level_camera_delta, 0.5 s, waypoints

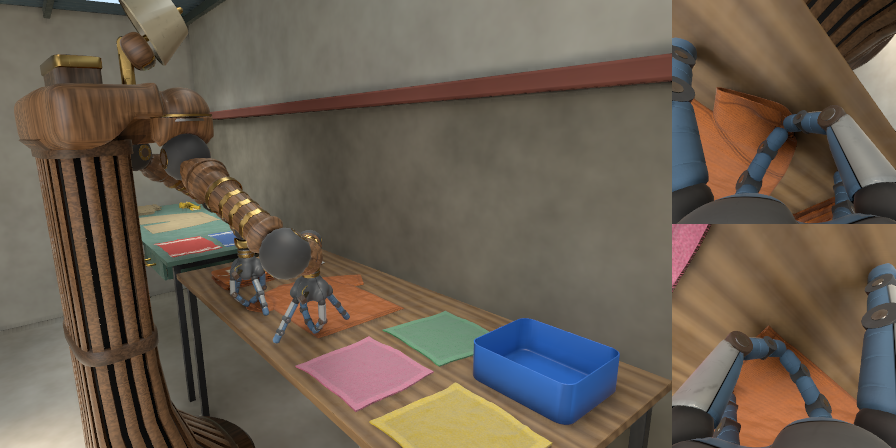R -95 632 1316, 0 100 0, -57 0 82, 0, tips 0 -10 173, 131 0 170, 0 5 169, -130 0 170. L -341 632 1550, 0 100 0, -82 0 -57, 0, tips 0 12 173, 132 0 168, 0 -7 169, -132 0 167. Base. Camera 649, -1 22 98, 100 4 0

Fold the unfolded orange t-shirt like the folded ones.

R498499503500500500504t500500505i516500488m500506508r484500487 L504500504500500500500t500488495i486500508m500515494r513500507
